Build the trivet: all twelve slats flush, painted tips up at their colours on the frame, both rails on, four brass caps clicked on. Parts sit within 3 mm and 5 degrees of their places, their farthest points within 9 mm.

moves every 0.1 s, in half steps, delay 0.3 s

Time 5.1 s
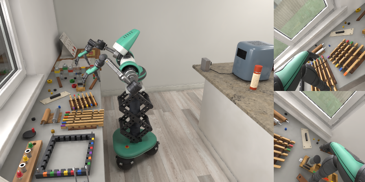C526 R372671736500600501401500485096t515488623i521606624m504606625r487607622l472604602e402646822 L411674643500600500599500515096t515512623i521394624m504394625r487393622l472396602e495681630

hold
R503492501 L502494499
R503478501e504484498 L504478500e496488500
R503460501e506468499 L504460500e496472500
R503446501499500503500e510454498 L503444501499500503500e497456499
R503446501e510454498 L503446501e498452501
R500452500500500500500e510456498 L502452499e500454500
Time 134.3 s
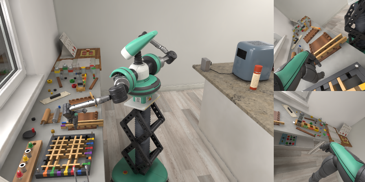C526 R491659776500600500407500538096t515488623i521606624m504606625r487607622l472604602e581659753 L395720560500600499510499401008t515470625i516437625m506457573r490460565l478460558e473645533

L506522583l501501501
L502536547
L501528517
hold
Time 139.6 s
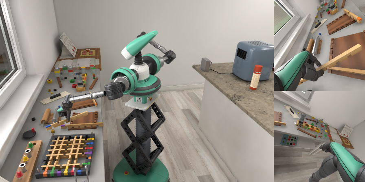C526 R487659775500600500406501533096t515488623i521606624m504606625r487607622l472604602e579659755 L379717572501600499566499425000t515463624i517442626m507455562r490458556l478459551e471640532

B464492564
B470494556
L495500504500500500500 B477496543
B486498526
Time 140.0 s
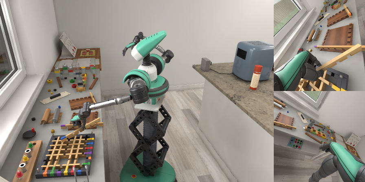C526 R481658763500600500401500515096t515488623i521606624m504606625r487607622l472604602e573659762 L412716544500600500579500439000t515463624i517442626m507455562r490458556l478459551e508640522

hold
hold
Lt503490497r500499499
hold
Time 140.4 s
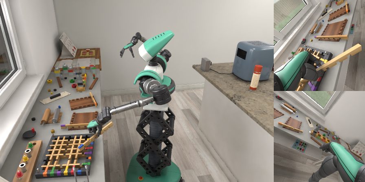C526 R477658756500600500400500502096t515488623i521606624m504606625r487607622l472604602e568659766 L437716529499600500586501450000t515463624i517442626m507455562r490458556l478459551e535641520

hold
hold
hold
hold
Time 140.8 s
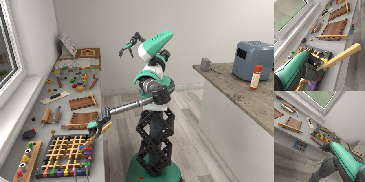C526 R475659756500600500400500502096t515488623i521606624m504606625r487607622l472604602e568659766 L435716529500600500586500450000t516463624i517442626m507455562r490457556l478459551e535641520

hold
L482500484500486500500
L464498466500468500500
L448498451500454500500
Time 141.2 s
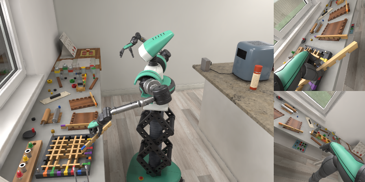C526 R476658756500600500400500502096t515488623i521606624m504606625r487607622l472604602e568659766 L436716529500600500586500450000t517463624i517442626m507455562r490457556l478459551e535641520

L438498443498448501500
L434500438498444501500
L435506442498446501500
L454526459499460503500
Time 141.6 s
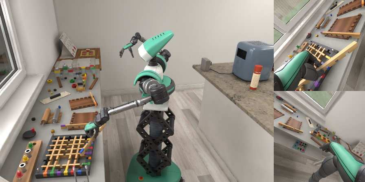C526 R476659756500600500400500502096t515488623i521606624m504606625r487607622l472604602e568659766 L430716523500600500595500467000t517463624i517442626m507455562r490457556l478459551e530639520

L475540479499478503500t500491497
L491530491
L498512496
hold
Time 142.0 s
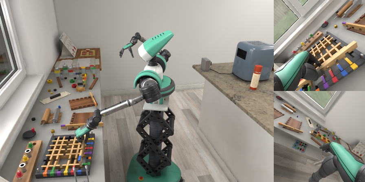C526 R475659756500600500400500502096t515488623i521606624m504606625r487607622l472604602e568659766 L417719512501600500600499502000t517463624i517442626m507455562r490457556l478459551e519637519

hold
L502506499499500503500
L504512498498500505500
L504514498498500505500
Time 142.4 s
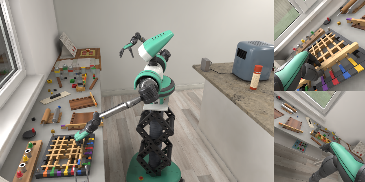C526 R476659756500600500400500502096t515488623i521606624m504606625r487607622l472604602e568659766 L416723511500600500600500506000t516463624i517442626m507455562r490457556l478459551e517638519

L504512498498500505500
L502510499
L502510499
L499510498
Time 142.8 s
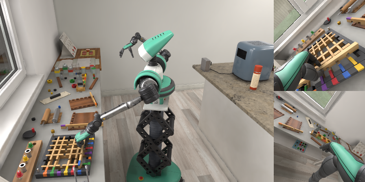C526 R476659756500600500400500502096t515488623i521606624m504606625r487607622l472604602e568659766 L416725511497600499600503506000t516463624i517442626m507455562r490457556l478459551e517638519

L499508498
L500504500
hold
hold
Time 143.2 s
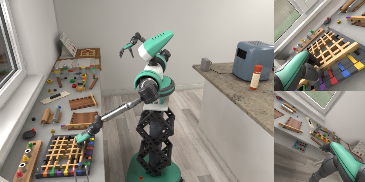C526 R476659756500600500400500502096t515488623i521606624m504606625r487607622l472604602e568659766 L417727511496600499600504506000t516463624i517442626m507455562r490457556l478459551e516638519

hold
L500502500
L500506500
L501510502
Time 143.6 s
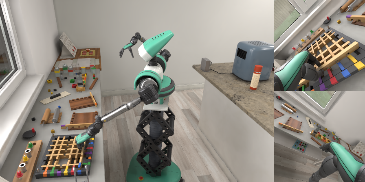C526 R476659756500600500400500502096t515488623i521606624m504606625r487607622l472604602e568659766 L417728510496600499600504506000t516463624i517442626m507455562r490457556l478459551e516639519

L499512503
L498512501
L500510500
L500510500
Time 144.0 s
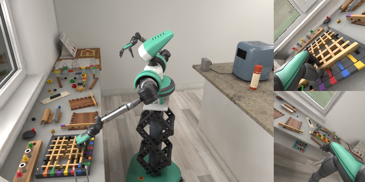C526 R476659756500600500400500502096t515488623i521606624m504606625r487607622l472604602e568659766 L417729511496600499600504506000t516463624i517442626m507455562r490457556l478459551e516639519

L500512500
L500512500
L500510500
L500508500
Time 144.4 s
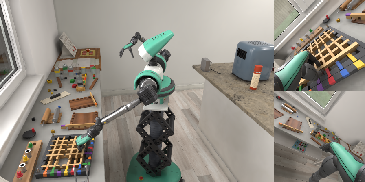C526 R476659756500600500400500502096t515488623i521606624m504606625r487607622l472604602e568659766 L417732511496600499600504506000t516464624i517442626m507455562r490457556l478459551e515640518

hold
L500500500
hold
hold
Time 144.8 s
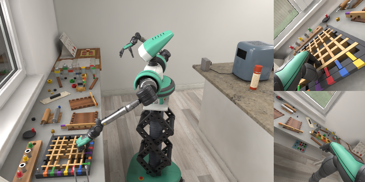C526 R476659756500600500400500502096t515488623i521606624m504606625r487607622l472604602e568659766 L417734511496600499600504506000t516463624i517442626m507455562r490457556l478459551e514641518

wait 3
L500498500t501492498i500509497
Lt500497499i500504499
Lt500501500i501500500
L502496499t500501500i501499500
L502484499t500502500i500498500
L501470502t500503500i500498500
L499448512501500497500t500505500i499496500m500500501r500500501
L498436528501500493500m500500502r500501502l501502503
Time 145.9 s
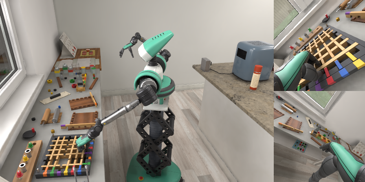C526 R476659756500600500400500502096t515488623i521606624m504606625r487607622l472604602e568659766 L417733511496600499600504506001t516464625i517441626m507455562r490457556l478459551e514641518

L492446568501498493500m500501507r500502506l501502505
L488468607502494495500t499501500m500501504r500501504l500501504
L488488629501492497500m500501507r500503504l500500502e482492504
L487498632500492500500r500502504l500500502e478518495
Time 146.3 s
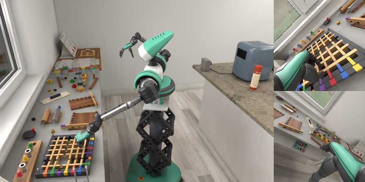C526 R476658756500600500400500502096t515488623i521606624m504606625r487607622l472604602e568659766 L417724513498600499600502506008t516469625i516437626m507455563r490457557l478459552e517637519

L488502634501494502500m500500505e471540489
L487500632501494502500l500500502
L487502632500492500500r500499501
L487502632500492500500r500499501l500500502
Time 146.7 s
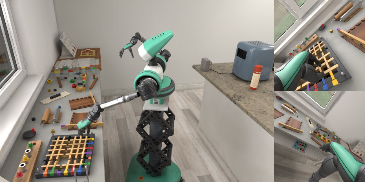C526 R476659756500600500400500502096t515488623i521606624m504606625r487607622l472604602e568659766 L415720538500600499599500510009t515470625i516436626m507457571r490461563l478460556e514635520

L488502634502492499500r500499501
L489502633502494499500l501500501
L489502633500494500500
L489502631500494500500e404624574
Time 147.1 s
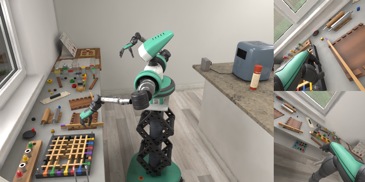C526 R476659756500600500400500502096t515488623i521606624m504606625r487607622l472604602e568659766 L412720566500600499599500516009t515470625i516436626m507457574r490460565l478461558e503651518

L489502633500492500500e404602592
L489502636500494500500e408580605
L489502636500494500500e415564615
L489502633500494500500e424546622
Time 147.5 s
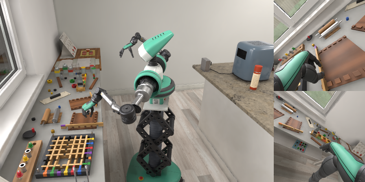C526 R476659756500600500400500502096t515488623i521606624m504606625r487607622l472604602e568659766 L410720593500600500598500521009t515470625i516436626m507457574r490460566l479460559e484678528

L489500633500494500500e434532624
L489500633500494500500e443518628
L489500633500492500500e455508629
L489500633501492502500e464500630
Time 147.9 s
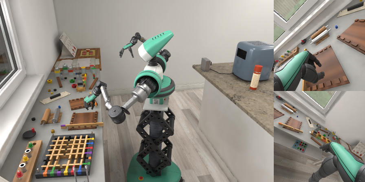C526 R476659756500600500400500502096t515488623i521606624m504606625r487607622l472604602e568659766 L407720621500600500597500526009t515470625i516436626m507457574r490460566l479460559e466692551

L489500633501494502500e474490629
L489502633501494502500e479474625
L489498633501494502500e485456624
L490504624501494502500e498458623
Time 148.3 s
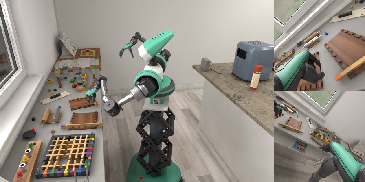C526 R476659756500600500400500502096t515488623i521606624m504606625r487607622l472604602e568659766 L405720649501600500595500531009t515470625i516436626m507457574r490460566l479460559e456694578

L490520593503496501500
L495538555503498501500e512492554
L498532523e507498519
hold
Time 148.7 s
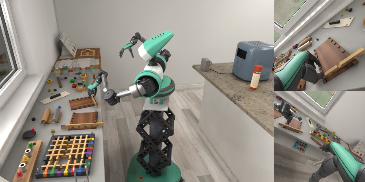C526 R476659756500600500400500502096t515488623i521606624m504606625r487607622l472604602e568659766 L403720677500600499594500535009t515470625i516436626m507457574r490460566l479460559e453687605

L498502496
hold
hold
hold
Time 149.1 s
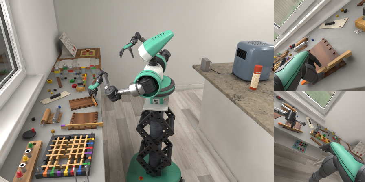C526 R476659756500600500400500502096t515488623i521606624m504606625r487607622l472604602e568659766 L402726684500600499593500536009t515470625i516436626m507457574r490460566l479460559e455686612

L496510502
L492520502e499496503
L494524501e496494502
L497520499e496494497
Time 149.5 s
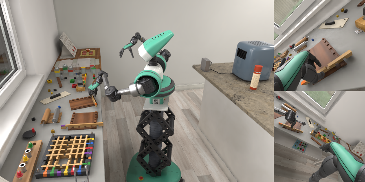C526 R476659756500600500400500502096t515488623i521606624m504606625r487607622l472604602e568659766 L402726684500600500593500536009t515470625i516436626m507457574r490460566l479460559e454686612

L500518500e497498499
L500516500e497498499
L502512499e499498498
hold
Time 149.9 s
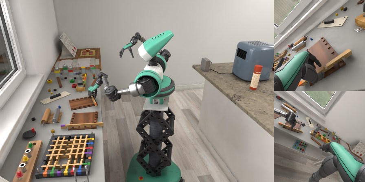C526 R476659756500600500400500502096t515488623i521606624m504606625r487607622l472604602e568659766 L401730684500600500593500536009t515470625i516436626m507457574r490460566l479460559e454685612

hold
L500500500500498500500
hold
hold
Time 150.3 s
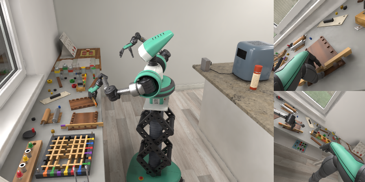C526 R476658756500600500400500502096t515488623i521606624m504606625r487607622l472604602e568659766 L401733684500600500593500536009t515470625i516436626m507457574r490460566l479460559e454685612

Lt500497500i500505500
Lt500494500i500507500
Li500507500
Lt500495500i501507500
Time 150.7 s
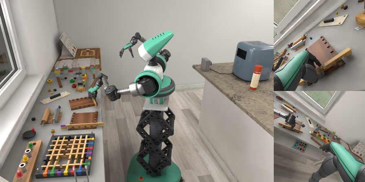C526 R476659756500600500400500502096t515488623i521606624m504606625r487607622l472604602e568659766 L401733684500600500593500537009t515470625i516436626m507457574r490460566l479460559e454685612

Lt500498499i500504499
Lt501494498i502508497r500500499
Lt501490496i502511495m500500497r500500497l500500497
Lt501488496
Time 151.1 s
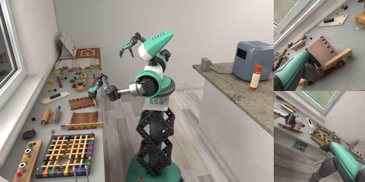C526 R476659756500600500400500502096t515488623i521606624m504606625r487607622l472604602e568659766 L401733684500600500593500537001t515466625i516442627m507457574r490460566l479460559e454685612

Li501508496m500500497r500500497
Lt501490497m500500497r500500497l501499498
Lm500500497l501499498
Lm500500497r500500497l501499498
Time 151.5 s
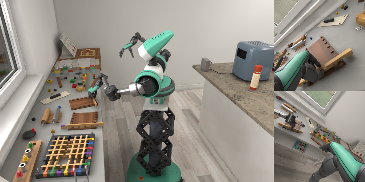C526 R476659756500600500400500502096t515488623i521606624m504606625r487607622l472604602e568659766 L401733684500600500593500537000t515465624i516444626m507457571r490460563l479460557e454685612

L499496498m500500497l500500498
L500484500m500500497r500499497l500500498e493488494
L500468500e488472493
L499450498m500499497r500499498l500499498e486468493
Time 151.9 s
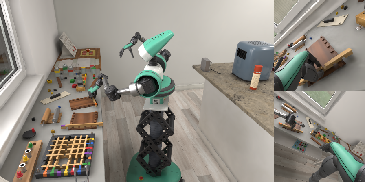C526 R476659756500600500400500502096t515488623i521606624m504606625r487607622l472604602e568659766 L401733684500600500593500537000t515465624i516443626m507457568r490460560l479459554e454685612

L499436487500498500500
L500438447500490500500
L499446403500482500500r499499499e478490420
L495468372502476499500e478484396
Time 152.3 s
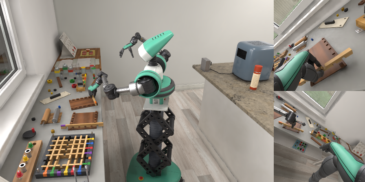C526 R476659756500600500400500502096t515488623i521606624m504606625r487607622l472604602e568659766 L401727684500600500593500537000t515465624i516443626m507456565r490459557l479459552e452680611

L495486361501474497500e488490389
L496498359499474498500e500502392
L498502359499474498500e510508394
L496500360499472498500e518504397
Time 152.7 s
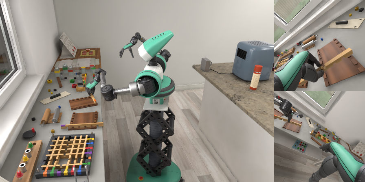C526 R476659756500600500400500502096t515488623i521606624m504606625r487607622l472604602e568659766 L401716668499600500588500547000t515465624i516443626m507455563r490458556l478458551e448677597

L496502360497472499500e524502400
L496500360498474501500e530498404
L498502359499474498500e537496405
L496498360499474498500e542494412
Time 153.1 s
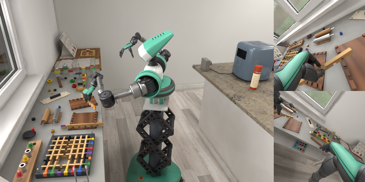C526 R476659756500600500400500502096t515488623i521606624m504606625r487607622l472604602e568659766 L400716638500600501578500563000t515465624i516443626m507455563r490458556l478458551e450678574

L496500360499472498500e545488417
L495500363500472500500e548484422
L495498363500474500500e549482431
L495498363498474501500e552480436
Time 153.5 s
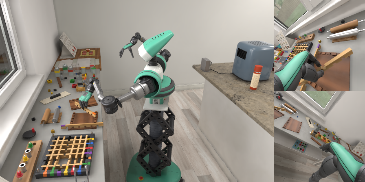C526 R476659756500600500400500502096t515488623i521606624m504606625r487607622l472604602e568659766 L398716609500600500565500576000t515465624i516443626m507455563r490458556l478458551e457677554

L496498360498474501500
L497498362500474500500
L497498362500474500500
L495498363500474500500
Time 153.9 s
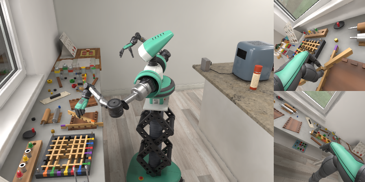C526 R476659756500600500400500502096t515488623i521606624m504606625r487607622l472604602e568659766 L397716580500600500549500587000t515465624i516443626m507455563r490458556l478458551e468673539

L495500363499474498500
L495498363498474501500
L497498362498474501500
L497498362498474501500
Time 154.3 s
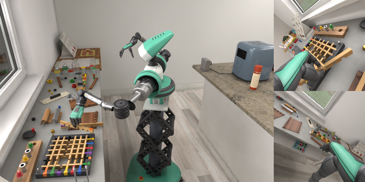C526 R476659756500600500400500502096t515488623i521606624m504606625r487607622l472604602e568659766 L396716551500600501531499595000t515465624i516443626m507455563r490458556l478458551e478670529

L498498364498474501500e503490496
L496498365498474501500
L495502372498474501500
L495526405498482501500
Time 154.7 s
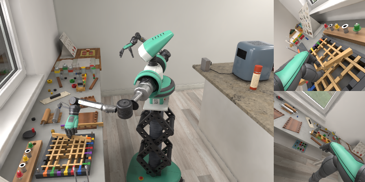C526 R476659756500600500400500502096t515488623i521606624m504606625r487607622l472604602e568659766 L395716522500600501513499599000t515465624i516443626m507455563r490458556l478458551e482667526

L498546444498490501500
L498536477498496501500
L498514496
hold
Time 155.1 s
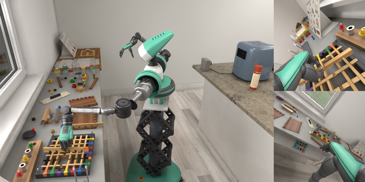C526 R476659756500600500400500502096t515488623i521606624m504606625r487607622l472604602e568659766 L394718496500600501496499600000t515465624i516443626m507455563r490458556l478458551e479667528

hold
hold
L500500500
L499504498500498500500
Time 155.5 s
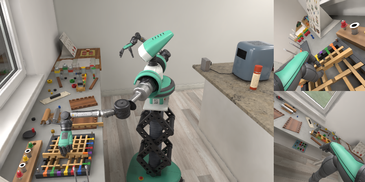C526 R476659756500600500400500502096t515488623i521606624m504606625r487607622l472604602e568659766 L394723493500600500494500600000t515465624i516443626m507455563r490458556l478458551e478669529

L498508496501496497500
L498512496502496495500
L498514496
L498512496
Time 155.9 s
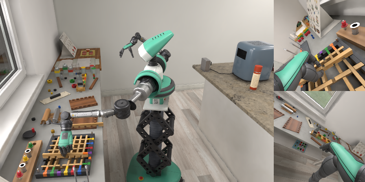C526 R476659756500600500400500502096t515488623i521606624m504606625r487607622l472604602e568659766 L394724493500600500493500600000t515465624i516443626m507455563r490458556l478458551e478669529

L499510498
L500508500
L500508500
L500508500
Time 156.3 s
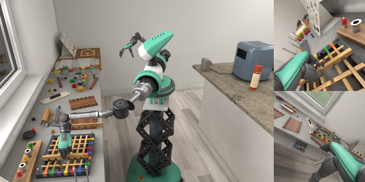C526 R475659756500600500400500502096t515488623i521606624m504606625r487607622l472604602e568659766 L394726492503600501492500600000t515465624i516443626m507455563r490458556l478458551e476670531

hold
hold
hold
L500500500
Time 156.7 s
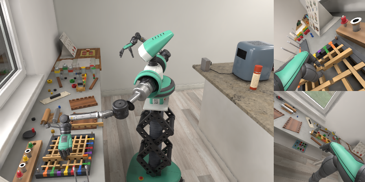C526 R476659756500600500400500502096t515488623i521606624m504606625r487607622l472604602e568659766 L394728492502600501492500600000t515465624i516443626m507455563r490458556l478458551e475671531

L500506500
L500510500
L502512499
L502510499
L500510500t503491498i502510497r500499499
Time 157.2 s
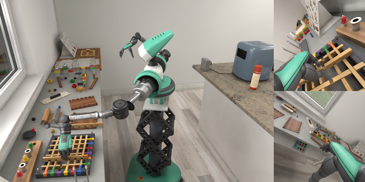C526 R476659756500600500400500502096t515488623i521606624m504606625r487607622l472604602e568659766 L394729492502600501492500600000t515465624i516443626m507455563r490458556l478458551e475671531

L500510500
L500510500
L500510500
L500512500
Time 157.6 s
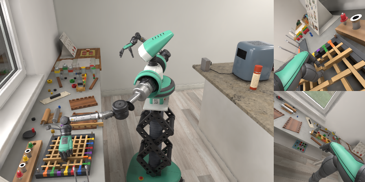C526 R476659756500600500400500502096t515488623i521606624m504606625r487607622l472604602e568659766 L394731492502600501492499600000t515465624i516443626m507455563r490458556l478458551e475672532

L500510500
hold
hold
Lt501495499i501506498
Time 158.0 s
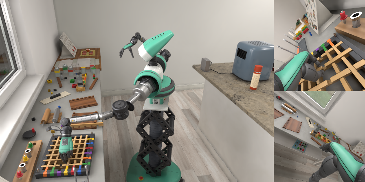C526 R476659756500600500400500502096t515488623i521606624m504606625r487607622l472604602e568659766 L394734492502600501492499600000t516465624i517443626m507455563r490457556l478458551e475673532

L498500501t500499500i500501500
Lt500501500i500499500
L500498500t500502500i500499500
L500488500i500498500
L501472502t501503500i500497500
L502448508500508500500t500505499i499494499m500501503r500501502l500501502
L502434519499520503500t500502500m500503504r500502506l500501503
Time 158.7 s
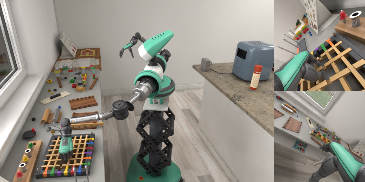C526 R476659756500600500400500502096t515488623i521606624m504606625r487607622l472604602e568659766 L394734492502600501492499600003t515467625i517442626m507455563r490457556l478458551e475673532

L503444539500540504500t499501500i499497500m500501507r500500505l501503504
L503466558501556502500r500501503l501501505
L505484566500566500500i499501500m500500504r500500502l500500503
L503494567500568500500m499500502r500500502l500500503
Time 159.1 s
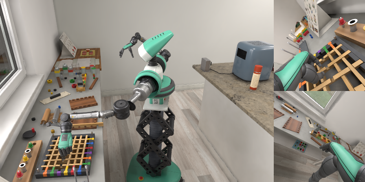C526 R475659756500600500400500502096t515488623i521606624m504606625r487607622l472604602e568659766 L394725494502600500498500600009t516471624i516437626m507457566r490459558l478459553e478670529

L503498567502568499500m499500502r500500502
L503500567502568499500m500500502r500500502
L503500567502568499500r500500502l501500501
L503500567502568499500m500499502r500500502
